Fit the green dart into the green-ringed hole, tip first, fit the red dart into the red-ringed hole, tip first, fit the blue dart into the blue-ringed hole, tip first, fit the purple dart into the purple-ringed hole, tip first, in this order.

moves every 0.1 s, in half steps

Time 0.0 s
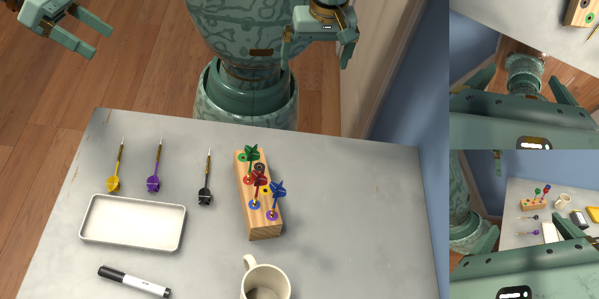C553 R448637416584549478497463407110e395655485 L547661431501600500400501494110e596555445

R500500500500500500460
R508504496502502501460
R520512490504508501460
R538524482508514501460
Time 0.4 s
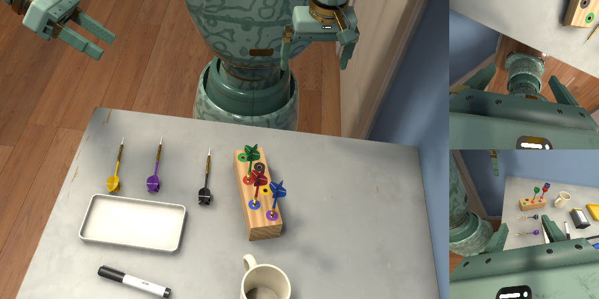C553 R451639414583550476493466406070e395655485 L546661431501600500400501494110e596555445

R556536473512520502460
R567542466514524503460
R573548462516526502500
R575548461516524502500
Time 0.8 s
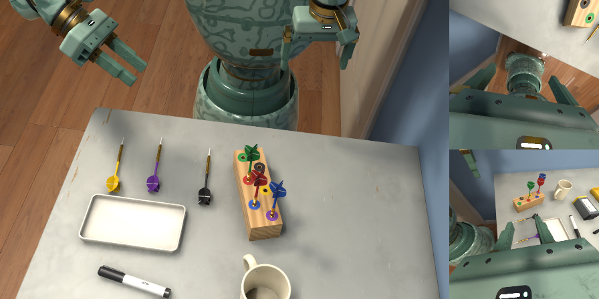C553 R466649406578555468478477405031e396657481 L547661431501600500400501494110e596555445

R575548461515524501478e509510457
R575548461513524500500e518518449
R577550461512524502500e525524441
R577550463512524502500e537532437
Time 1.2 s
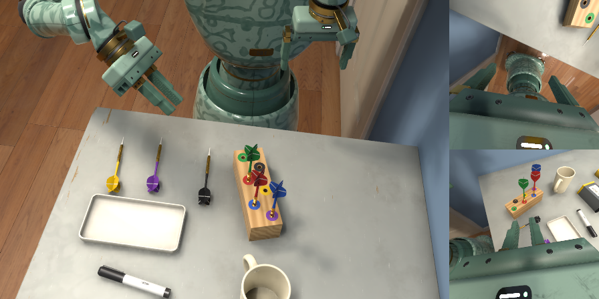C553 R482660398571559462462486409022e400660469 L546661431501600500400501494110e596555445

R577548463513522500500
R579548462513522500500
R579550462513520500500
R574548465511518500500
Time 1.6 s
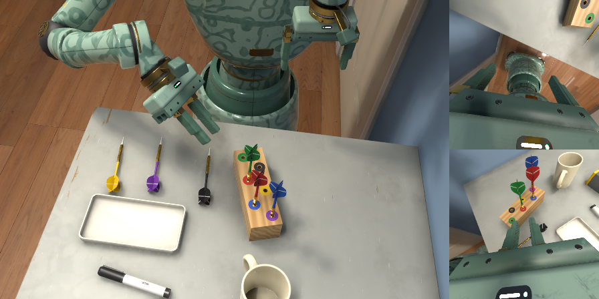C553 R499671389565563458449495414022e412669455 L547661431501600500400501494110e596555445

R571546468511518500500
R558536474508516501500
R543526481504510501500
R525516490502506501500 L499498502
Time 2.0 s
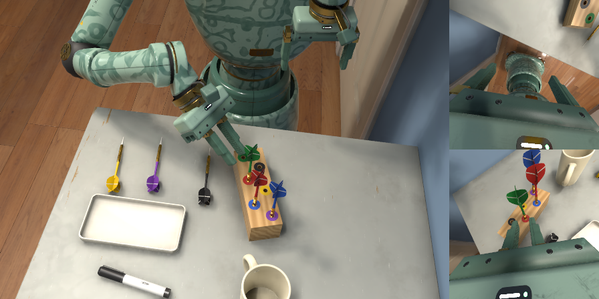C553 R510678384561566455441500419022e424675447 L547661431501600500400501494110e596555445

R510506497
hold
hold
hold
R506508494
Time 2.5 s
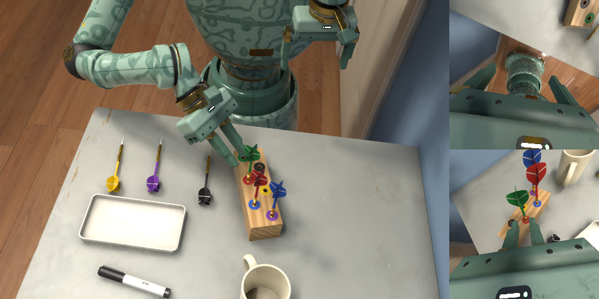C553 R511679384560566455440500420022e426675447 L546661431501600500400501494110e596555445

R513516488501500498500
R518520485
R520522486
R518520485e526512499
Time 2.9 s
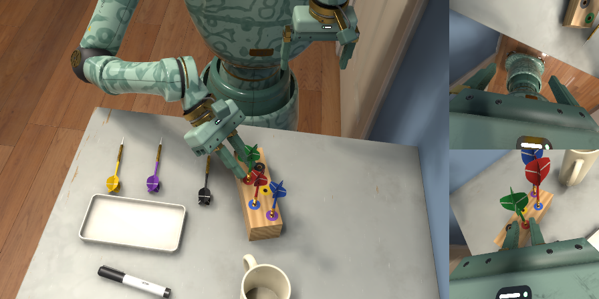C553 R515684380561565455440501420022e429677446 L546661431501600500400501494110e596555445

R514516490
R508508496
hold
hold
R502498501500500500478
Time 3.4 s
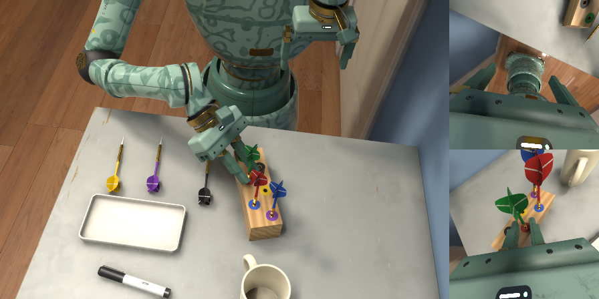C553 R516685379561565455440501420022e432679446 L546661431501600500400501494110e596555445

hold
hold
R499498502
R499496502
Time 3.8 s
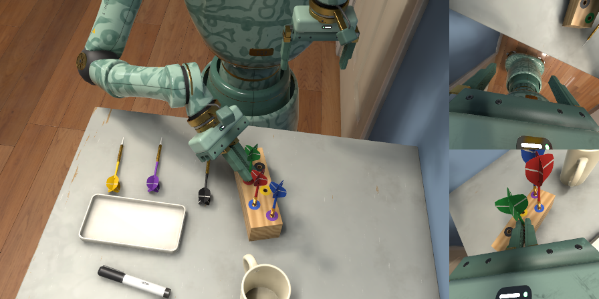C553 R516685379561565455440501420005e432679446 L546661431501600500400501494110e596555445

R500484500
R500468500
R500450500
R499442502e484462461
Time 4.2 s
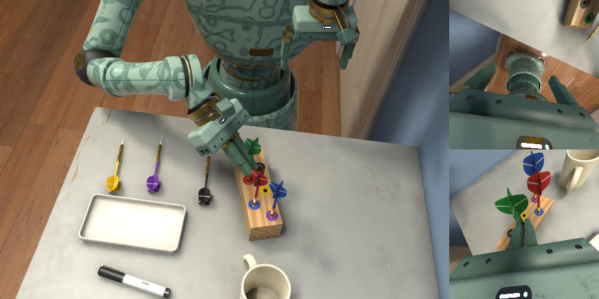C553 R516679379561565455440501420005e432676443 L546661431501600500400501494110e596555445

R497442514500498500500e476460466
R494452528500496500500
R492470548500492500500
R491492562500488500500
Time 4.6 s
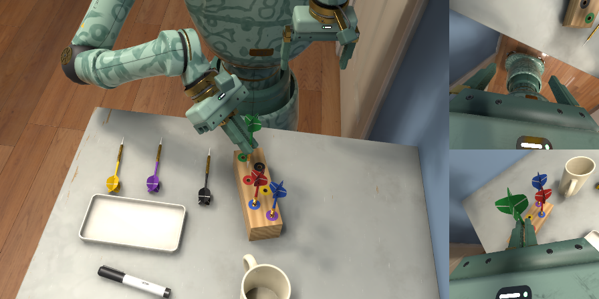C553 R515669385562565457443500418005e427670439 L547661431501600500400501494110e596555445

R490510552500490500500
R495518532502494501500
R499514515
R501506504500498500500
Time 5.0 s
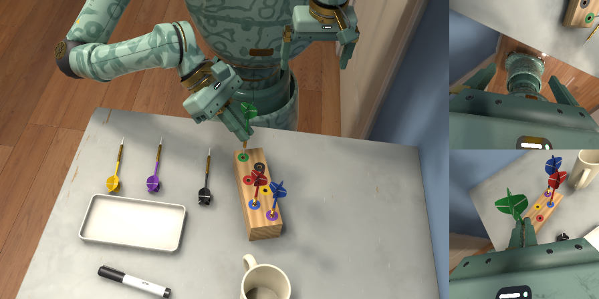C553 R514672393564566460447501415005e423671444 L546661431501600500400501494110e596555445

R499500502
hold
hold
hold
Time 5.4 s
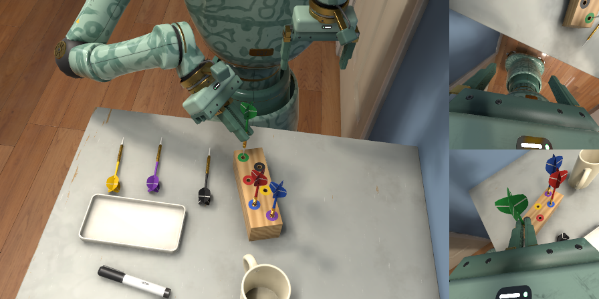C553 R514672393564566461447501415005e423671444 L546661431501600500400501494110e596555445

R500514500
R497530501
R497540501
R499546502
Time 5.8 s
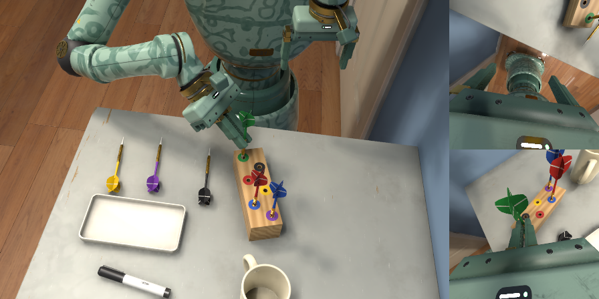C553 R514679393564566461447501415005e422673447 L546661431501600500400501494110e596555445

R501542503
R499532502
R499518502
R499508502500500500517
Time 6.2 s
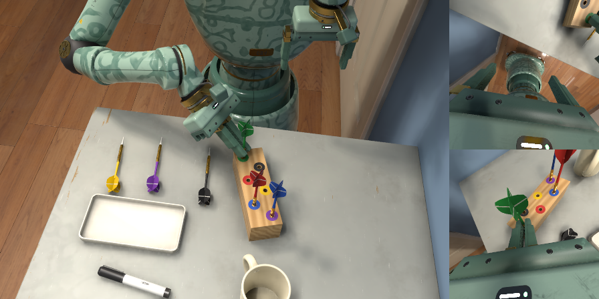C553 R514685393564566460447501415005e422676451 L546661431501600500400501494110e596555445

R499504502
hold
R500500500
hold
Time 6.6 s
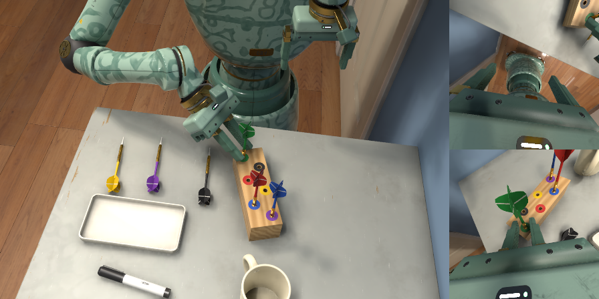C553 R514685393564566460447501415022e422676452 L546661431501600500400501494110e596555445

hold
hold
hold
R490488509
R476476513e481492512
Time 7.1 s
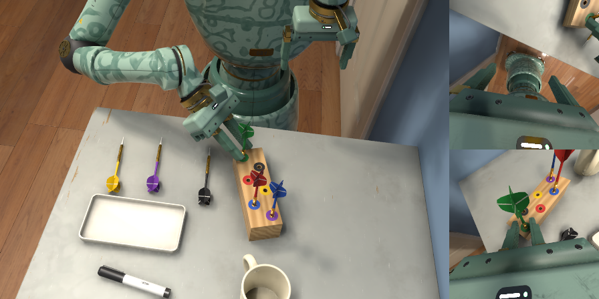C553 R513685393564566460447501415022e421675452 L547661431501600500400501494110e596555445

R459466507498498499500e468482514
R452464492497496497500
R470478453497492497500
R498494416499490497500
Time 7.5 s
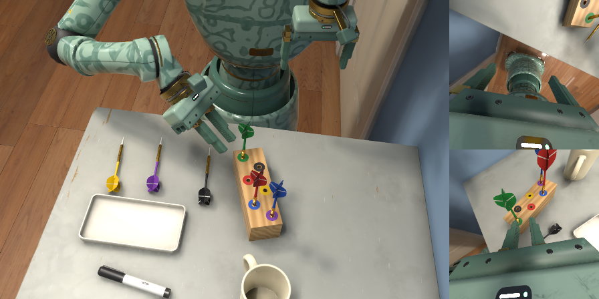C553 R505679390566564461450500413022e416671452 L546661432501600500400501494110e596555445

R521500405499492496500
R532500414498494495500
R531500437497496497500
R523500459498498499500
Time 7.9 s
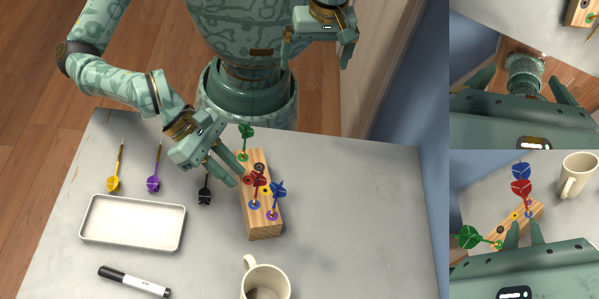C553 R510679372570562465455501411022e425670441 L546661431501600500400501494110e596555445

R513500481
R506498496498500499500
R502498501
hold
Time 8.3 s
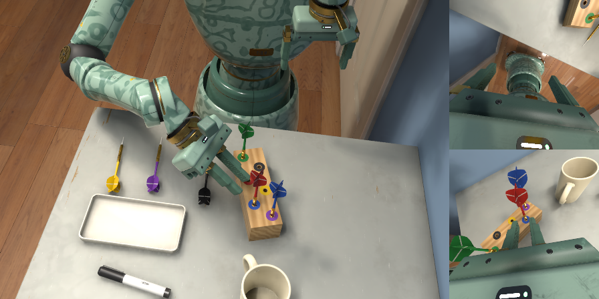C553 R512679369571561465455500411022e427670439 L546661431501600500400501494110e596555445

hold
R508508496
R518516491
R524520487
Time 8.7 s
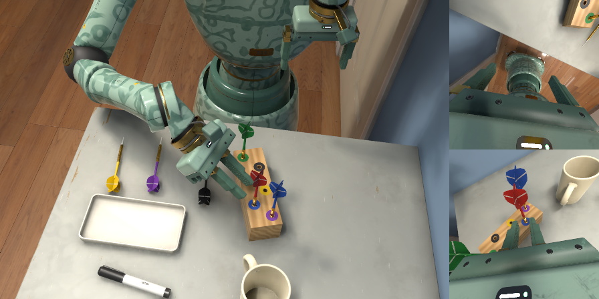C553 R514681368571561465455500411022e429671438 L546661431501600500400501494110e596555445

R526520486
R523518489
R519514494
R510508497
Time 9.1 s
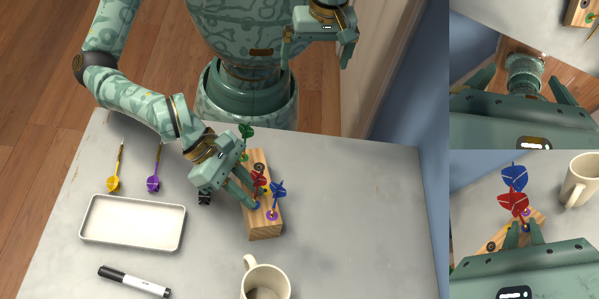C553 R519685366571561465455500411022e433672436 L546661431501600500400501494110e596555445

R503502499
hold
R500498500499500502478
hold
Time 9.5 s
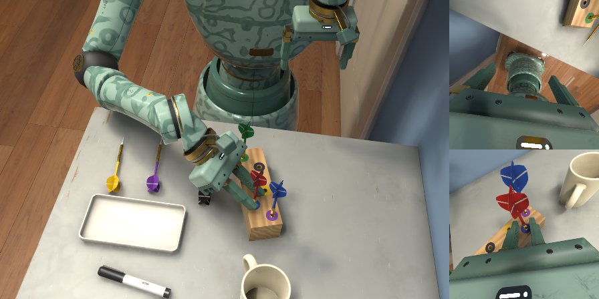C553 R519685365570562464455500411009e434672436 L546661431501600500400501494110e596555445

hold
hold
R499496502
R499480502
R500460500e501492490
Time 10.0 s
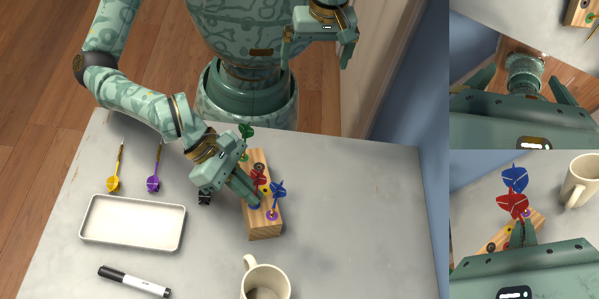C553 R519684365570562464455500411006e434671436 L546661431501600500400501494110e596555445

R500444500
R501438504
R497444514500492500500
R498462525501482498500
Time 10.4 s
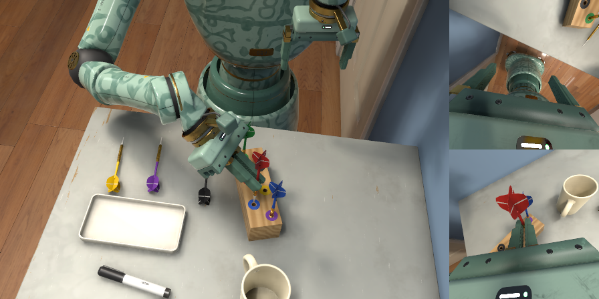C553 R519672367571562466457499410006e433667432 L547661431501600500400501494110e596555445

R496480535501474498500
R494492540500472500500
R494498542500470500500
R492500540500472500500
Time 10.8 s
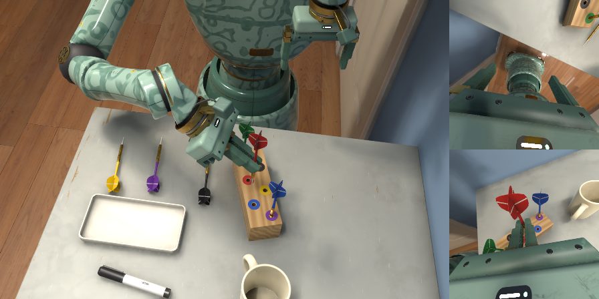C553 R517669375576562481476499403006e428664432 L546661431501600500400501494110e596555445

R493510532502478501500
R496518522502484501500
R498514512
hold
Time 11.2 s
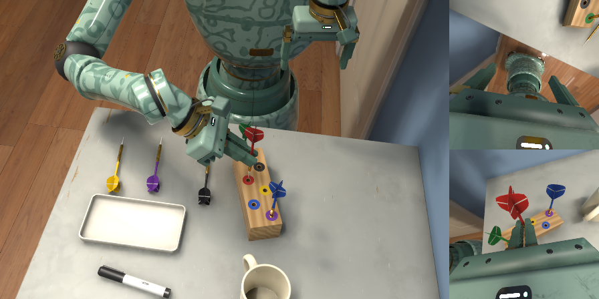C553 R516672380578562491488500401006e427664433 L546661431501600500400501494110e596555445

hold
R502500501
hold
hold
hold
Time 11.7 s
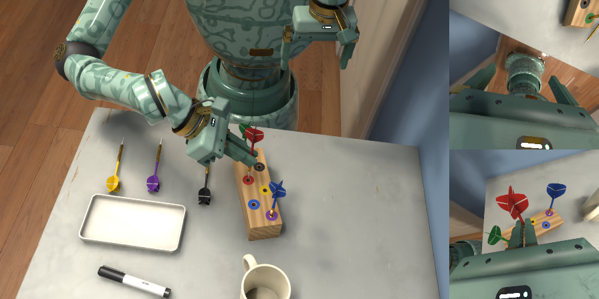C553 R517672380578562490488500401006e427664433 L546661431501600500400501494110e596555445

R500512500
R502528501
R501540503
R499546502
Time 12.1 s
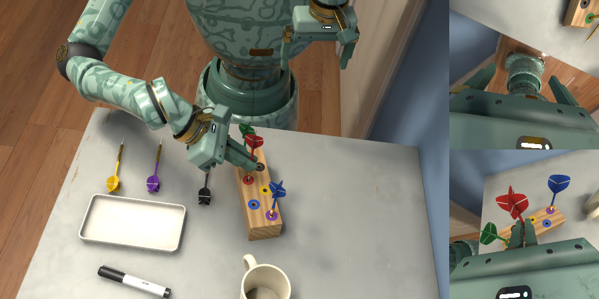C553 R517678380578562491488500401006e427666435 L546661431501600500400501494110e596555445

R500542500
R500534500
R499518502
R499508502500500500516
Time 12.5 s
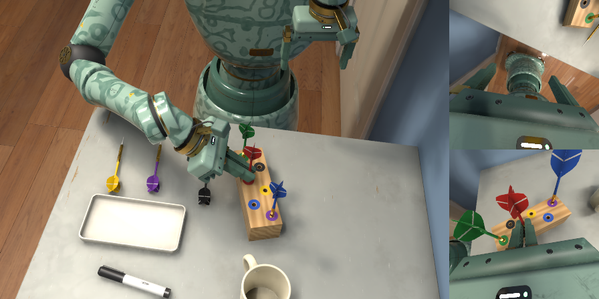C553 R517685379578562491488500401006e427669437 L546661431501600500400501494110e596555445

hold
R500502500e506508502
hold
hold
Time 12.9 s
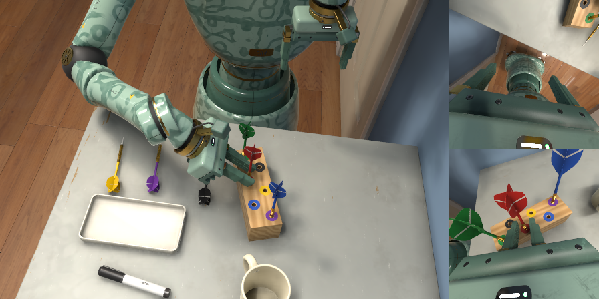C553 R517686379578562491488500401022e428670438 L547661431501600500400501494110e596555445

hold
hold
hold
hold
R489490502
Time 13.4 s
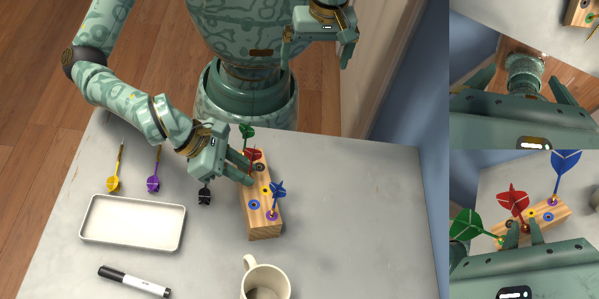C553 R517685379578562491488500401022e428670437 L547661431501600500400501494110e596555445

R475480504
R462468499500498500500
R458462487500494500500
R483474458500488500500
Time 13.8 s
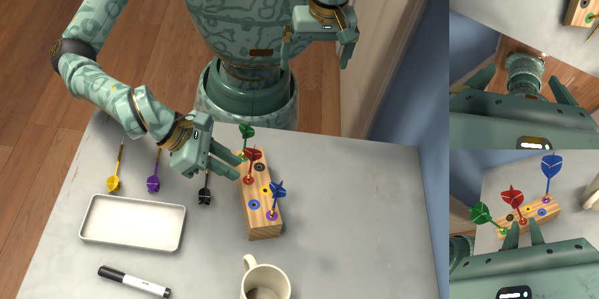C553 R509679377578562493491500400022e423666437 L546661431501600500400501494110e596555445

R516494431500482500500
R539502427500480500500
R545500437500484500500
R539500456497490501500
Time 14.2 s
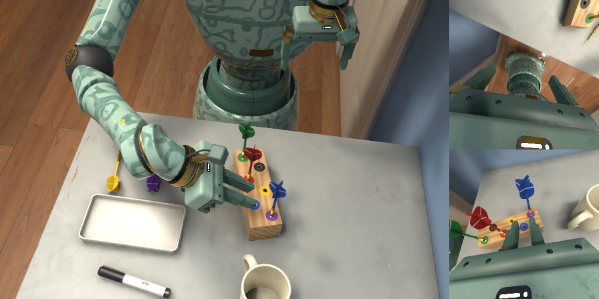C553 R517679363579561504504501400022e435659423 L547661431501600500400501494110e596555445

R527500471497494501500
R514500486
hold
hold
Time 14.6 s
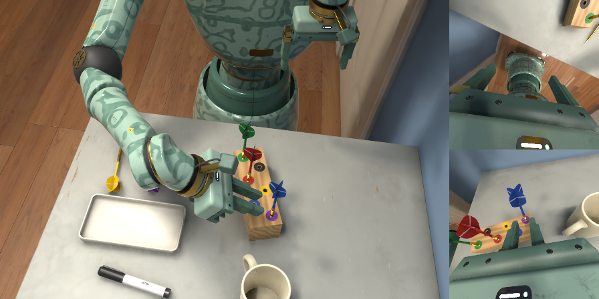C553 R519679360579562505506500400022e441656419 L546661431501600500400501494110e596555445

hold
hold
R510508501
R521516501
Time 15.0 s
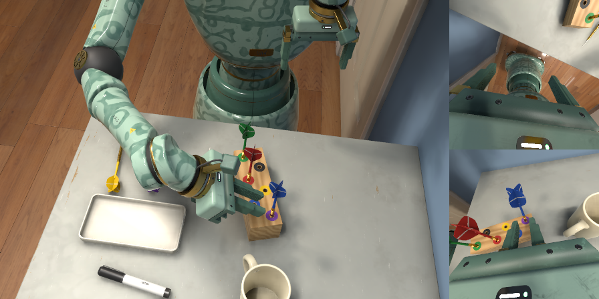C553 R521680360579562504506500400022e441657419 L546661431501600500400501494110e596555445

R527520501
R529520502
R525518502
R520514503
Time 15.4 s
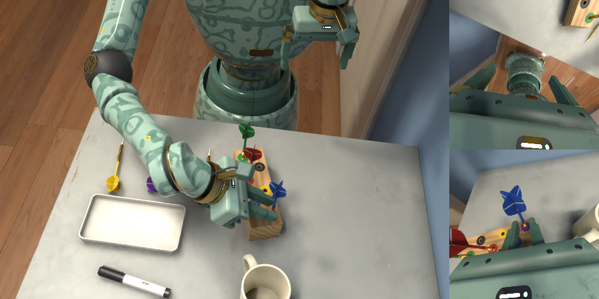C553 R526685360579562504506500400022e445658419 L546661431501600500400501494110e596555445

R511508504
hold
R500498500
R500498500500500500478
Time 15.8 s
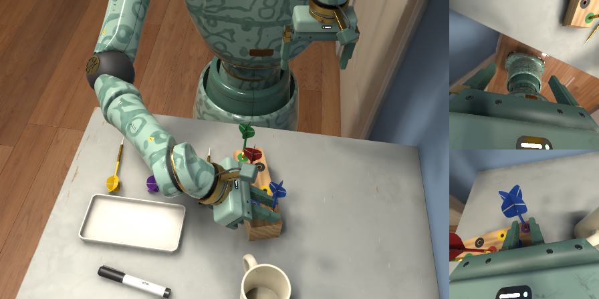C553 R527685360579562504506500400021e446659419 L546661431501600500400501494110e596555445

hold
hold
hold
R500496500
R500484500
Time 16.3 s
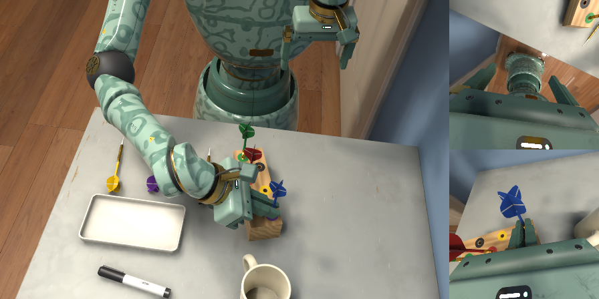C553 R527685360579562504506500400006e446659419 L546661431501600500400501494110e596555445

R499468502
R499450502e498486493
R499440502500502500500
R494442506500506500500
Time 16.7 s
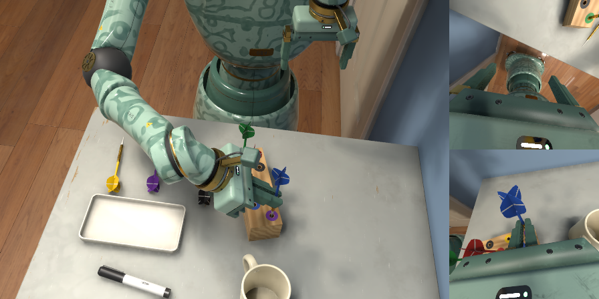C553 R527676360579562504505500400006e445656418 L546661431501600500400501494110e596555445

R483452511500510500500
R471472517500516500500
R464492523501520498500
R471508522501518498500
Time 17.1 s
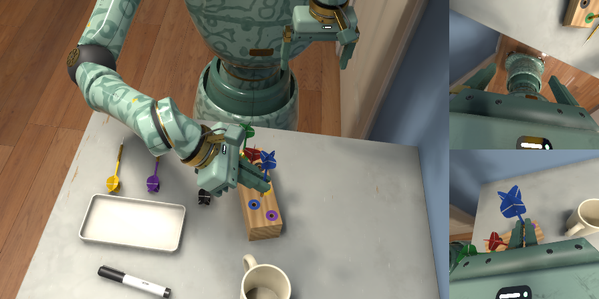C553 R521670364579562493492500400006e437658422 L546661431501600500400501494110e596555445

R482518515500512500500
R493514508
hold
hold
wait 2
